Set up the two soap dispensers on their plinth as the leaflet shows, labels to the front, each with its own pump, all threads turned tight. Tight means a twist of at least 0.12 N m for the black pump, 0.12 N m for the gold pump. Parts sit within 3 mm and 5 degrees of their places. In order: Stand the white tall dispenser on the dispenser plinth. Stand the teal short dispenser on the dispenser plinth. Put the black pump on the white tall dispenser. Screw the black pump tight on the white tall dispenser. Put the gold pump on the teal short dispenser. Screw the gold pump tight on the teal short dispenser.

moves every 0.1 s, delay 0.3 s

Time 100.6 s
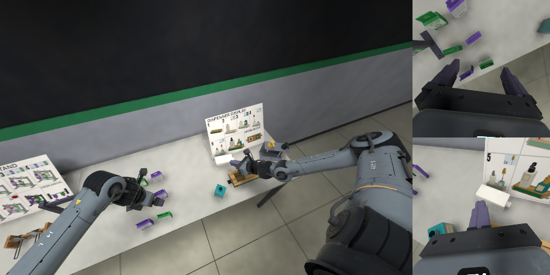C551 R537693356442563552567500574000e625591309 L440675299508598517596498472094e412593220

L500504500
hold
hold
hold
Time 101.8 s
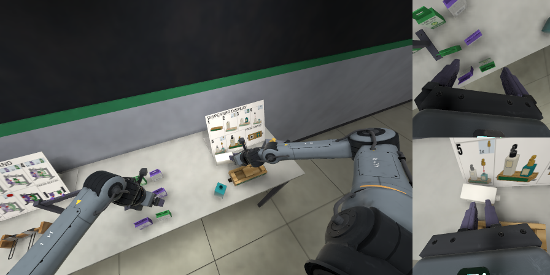C552 R540692367472582550588501548028e622590312 L441675299507598517596498472094e413592219

R504508520478526497500
R502508518479525499500e446514520
R501507516481523500500e448502520
R500504514484519501500
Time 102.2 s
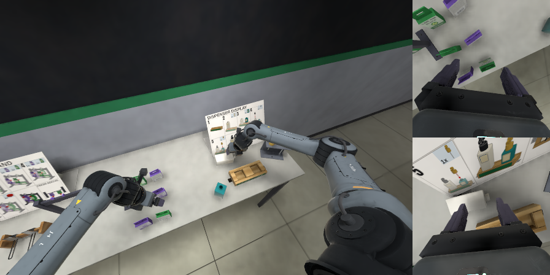C552 R543695377497596528600501509066e607607316 L441675299507598517596498472094e413592219

R500503508490511501500
R500502502497504500500
R501501500500501500500
hold
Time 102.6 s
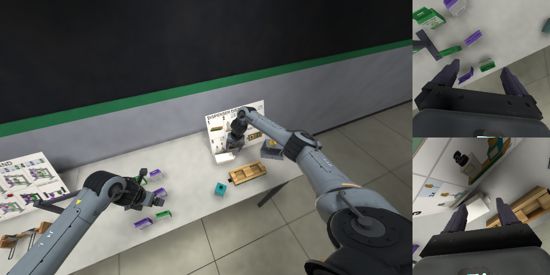C551 R543698383500600501597500478066e585610324 L441675299507598517596498472094e413593219

hold
R500501498497508501500
R500503495492519502500
R498503493489529505500
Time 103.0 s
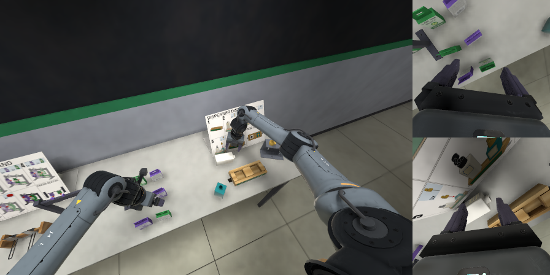C551 R548694388500600500597501476066e586606329 L445670303508598517596498472094e417588224

R497504491488536508500
R497504490488538510500
R496504491489538511500
R496504494491538513500
